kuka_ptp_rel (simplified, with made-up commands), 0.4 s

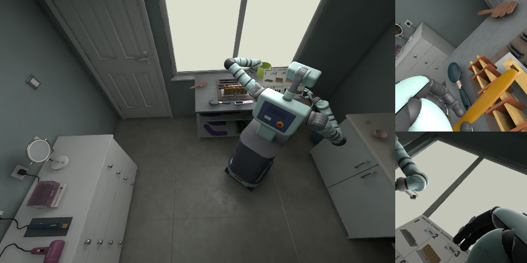R joints 33 50 -26 124 -72 26 123, 436 -37 970, 20 83 -52, 20 49 85, 29, tips 13 19 105, 18 60 105, 3 61 105. L joints 62 112 -55 126 -127 140 -55, 295 441 942, 0 -8 -100, 84 -54 5, 4, tips 15 -27 90, 16 -49 91, 6 -38 53. Torso joints 178. Base. Camera -944 -110 1996, 40 40 -82, 66 -75 -4

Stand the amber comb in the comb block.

R: PTP_REL {A1 -9.73, A2 -23.61, A3 -3.42, A4 -7.30, A5 6.73, A6 11.56, A7 -29.40}
R: GRIP(30.0)
L: PTP_REL {A1 2.46, A2 -10.90, A3 -0.65, A4 -0.07, A5 8.06, A6 -0.30, A7 25.27}
L: GRIP(0.4)
